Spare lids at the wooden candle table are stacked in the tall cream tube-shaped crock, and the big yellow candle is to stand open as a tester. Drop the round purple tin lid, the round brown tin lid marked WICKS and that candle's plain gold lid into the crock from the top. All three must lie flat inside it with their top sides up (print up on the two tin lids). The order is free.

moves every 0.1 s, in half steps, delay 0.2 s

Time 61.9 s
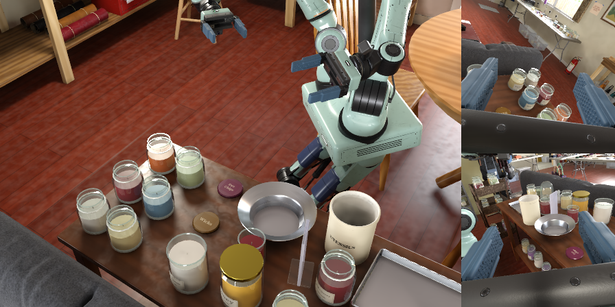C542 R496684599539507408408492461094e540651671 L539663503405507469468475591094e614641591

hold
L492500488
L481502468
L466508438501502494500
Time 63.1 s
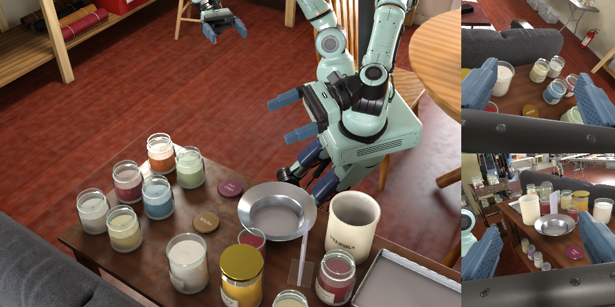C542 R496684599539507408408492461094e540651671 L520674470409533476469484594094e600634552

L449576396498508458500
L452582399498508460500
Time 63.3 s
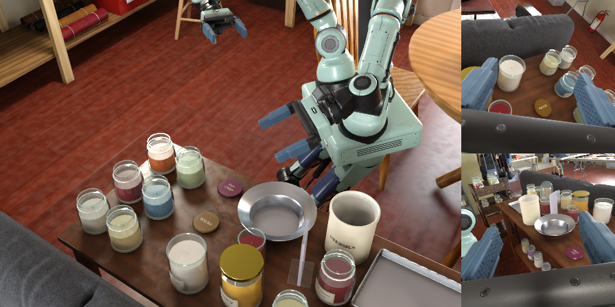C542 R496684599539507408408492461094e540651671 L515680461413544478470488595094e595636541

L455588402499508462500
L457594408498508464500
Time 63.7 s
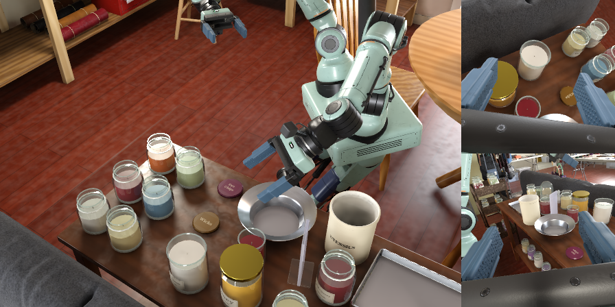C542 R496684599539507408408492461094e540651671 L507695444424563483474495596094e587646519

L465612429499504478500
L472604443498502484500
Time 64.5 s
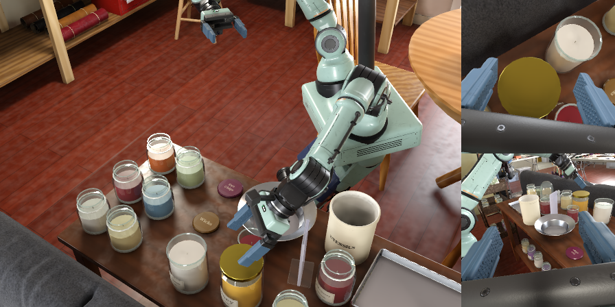C542 R496684599539507408408492461094e540651671 L499721428435574484477500597094e576666500

hold
L500504500
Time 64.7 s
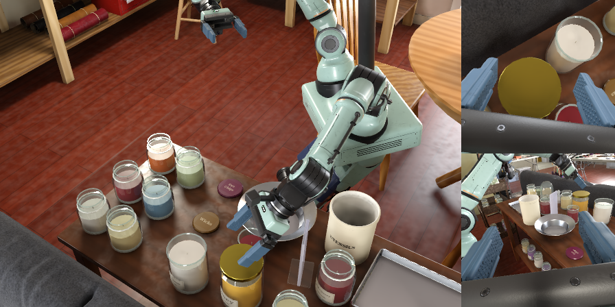C542 R496684599539507408408492461094e540651671 L499721428435574484476500597094e576666500

L499524497
L498548495e504518484
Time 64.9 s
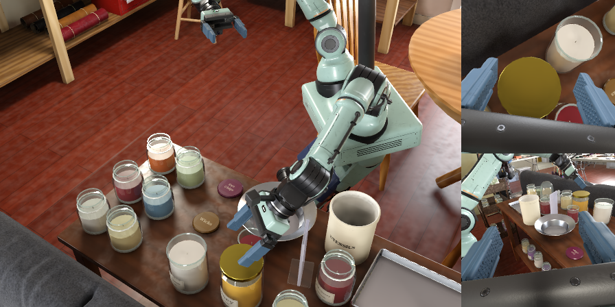C542 R496684599539507408408492461094e540651671 L499721428435574484476500597094e576666500

L499560493
L498560495
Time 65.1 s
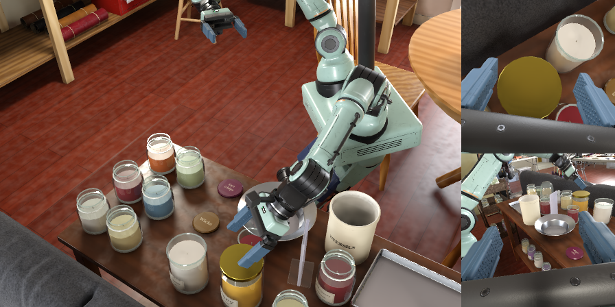C542 R496684599539507408408492461094e540651671 L499724427435574484476500597094e576667499

L499546497
L500534500
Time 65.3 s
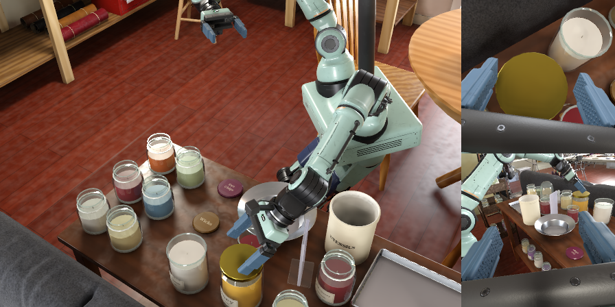C542 R496684599539507408408493461094e540651671 L499730427435574484476500597094e576669498

L500518500
L500510500
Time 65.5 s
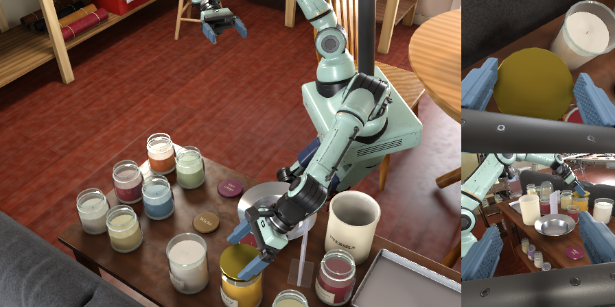C542 R496684599539507408408493461094e540651671 L499733427435574484476500597094e576670497

hold
L500502500
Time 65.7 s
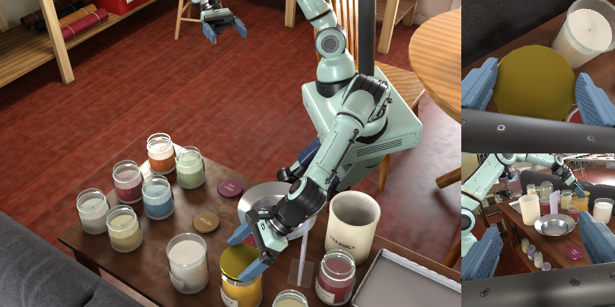C542 R496684599539507408408492461094e540651671 L499734427435574484476500597094e576670497

hold
L500500500500500500460
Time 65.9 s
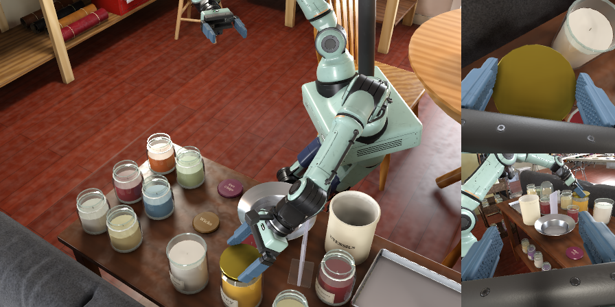C542 R496684599539507408408492461094e540651671 L499734427435574484476500597094e576670497

L500500500500500500460
L500500500500500500460
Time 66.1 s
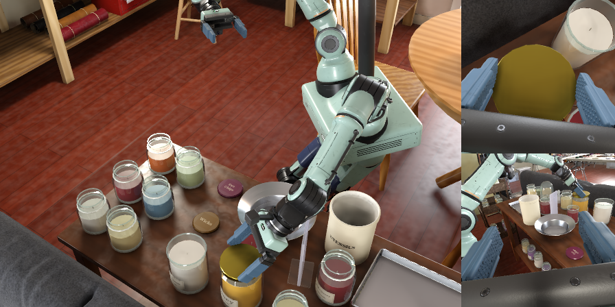C542 R496684599539507408408492461094e540651671 L499734427435574484476500597085e576670497

L500500500500500500490
L500484500500500500490
L500458500500500500490
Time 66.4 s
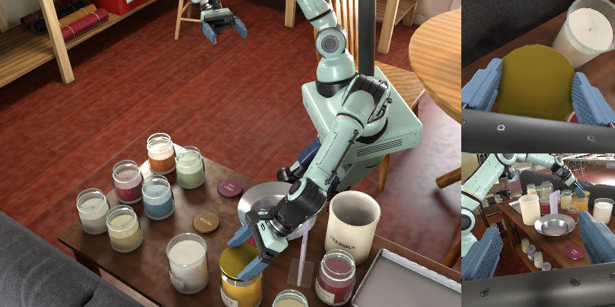C542 R496684599539507408408492461094e540651671 L499734427435574484476500597084e576670497

L500426500
L500406500
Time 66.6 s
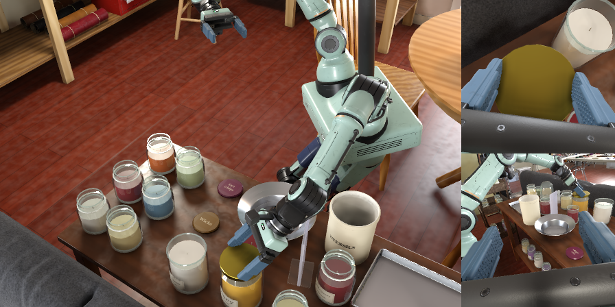C542 R496684599539507408408493461094e540651671 L499732427435574484476500597084e576670497

L500418500
L500450500
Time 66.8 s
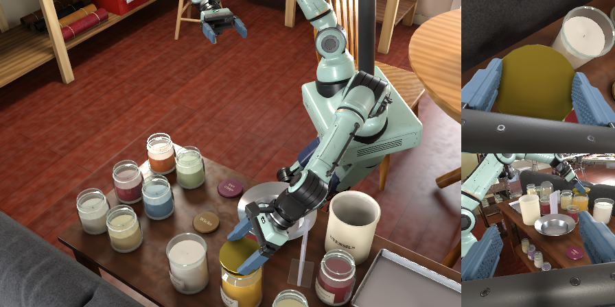C542 R496684599539507408408492461094e540651671 L499724427435574484476500597084e576668499

L500482500
hold
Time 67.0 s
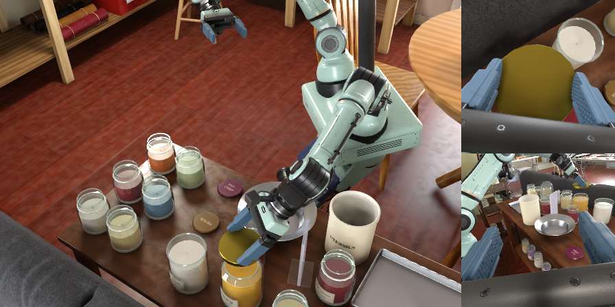C542 R496684599539507408408492461094e540651671 L499718427435574484476500597084e576666500

hold
hold
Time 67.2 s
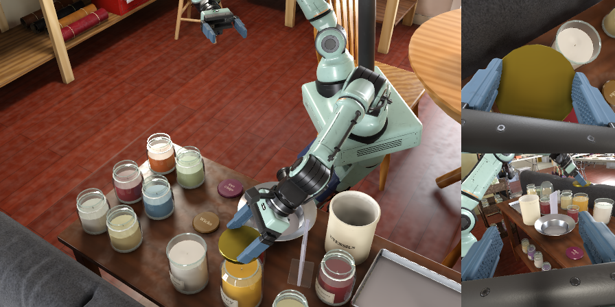C542 R496684599539507408408493461094e540651671 L499718427435574484476500597084e576666500

L518498510
L540496519
L570490534
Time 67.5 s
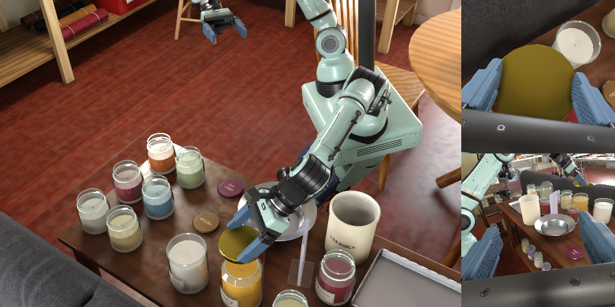C542 R496684599539507408408493461094e540651671 L500718427435574484476500597084e576666500

L591488546
L607486554
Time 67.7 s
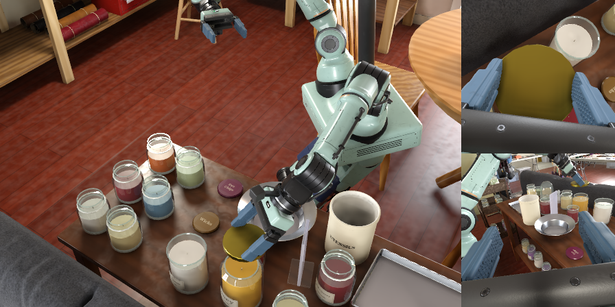C542 R496684599539507408408493461094e540651671 L507717430435574484476500597084e580661503

L615488558
L616490558
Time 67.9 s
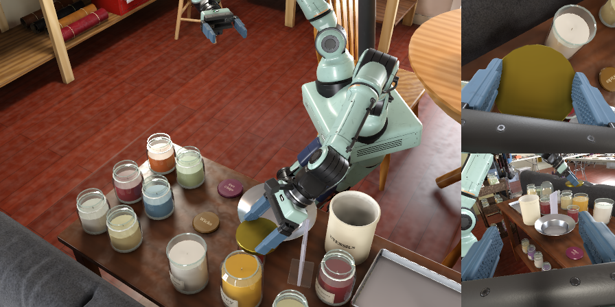C542 R496684599539507408408492461094e540651671 L514716434435574483476501597084e585654508

L616494558
L618498559503498499500
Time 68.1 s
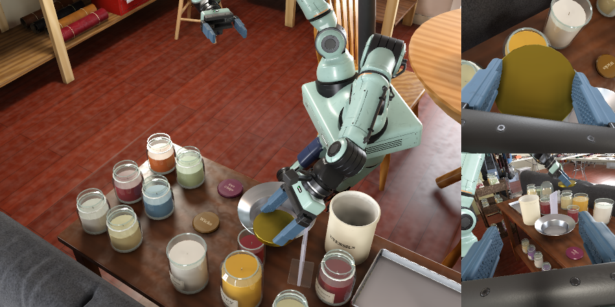C542 R496684599539507408408492461094e540651671 L524715439435574483476501597084e589648515

L618502559
L618508559
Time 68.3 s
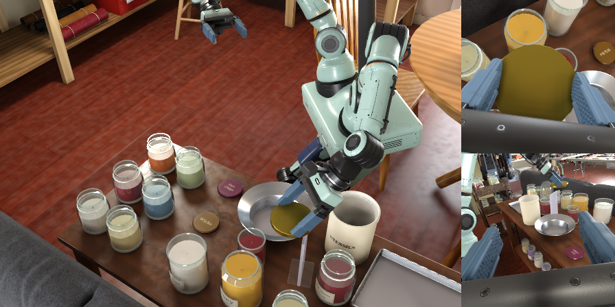C542 R496684599539507408408492461094e540651671 L534715444435574483476500597084e591644521

L617514557500500500500
L615526556
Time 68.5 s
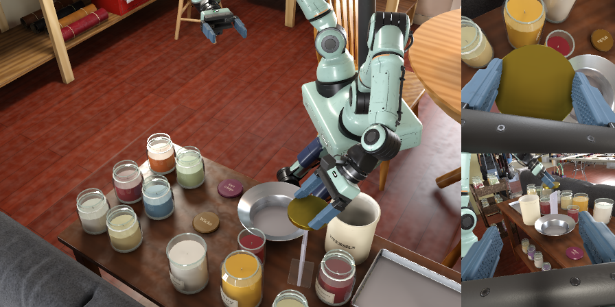C542 R496684599539507408408492461094e540651671 L544715449435574483475500597084e592641527

L610536553
L595546547
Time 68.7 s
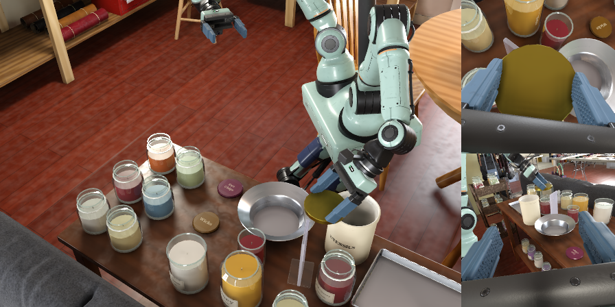C542 R496684599539507408408492461094e540651671 L554717454435574483475501597084e593639531

L576550537
L548546525
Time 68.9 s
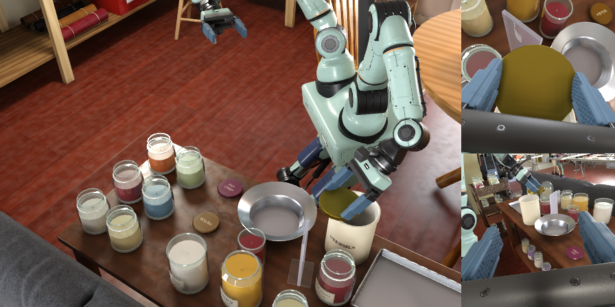C542 R496684599539507408408492461094e540651671 L565722460435574483475500597084e593639533

L529536514
L512522507
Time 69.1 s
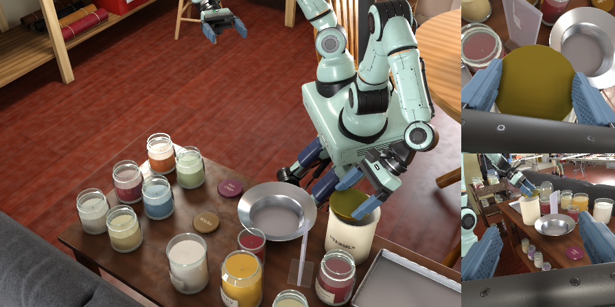C542 R496684599539507408408492461094e540651671 L568725461435574483475500597084e594639532

hold
hold
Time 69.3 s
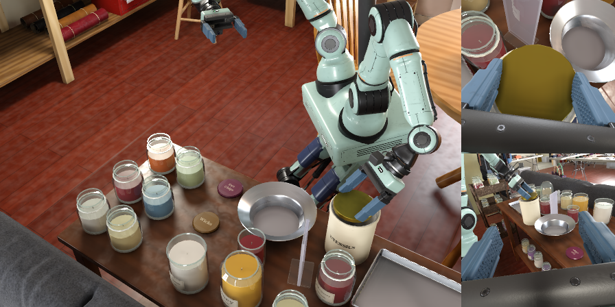C542 R496684599539507408408492461094e540651671 L570727462435574483475500597084e594639531

L500500500
hold
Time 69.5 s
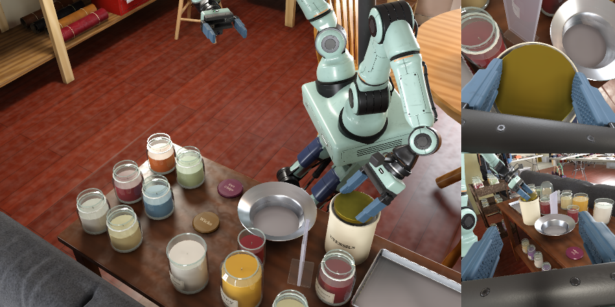C542 R496684599539507408408492461094e540651671 L570728462435574483475500597084e594639531

hold
L503500499
L504500500
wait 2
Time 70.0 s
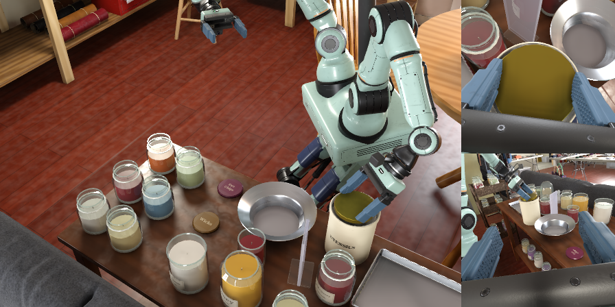C542 R496684599539507408408492461094e540651671 L570728462435574483475500597084e594639531

hold
L500500500500500500510
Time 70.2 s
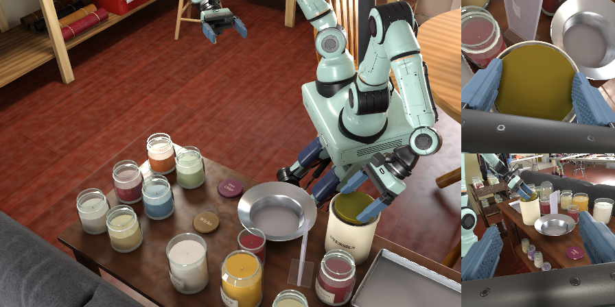C542 R496684599539507408408492461094e540651671 L571728462435574483475500597084e594639531

hold
hold
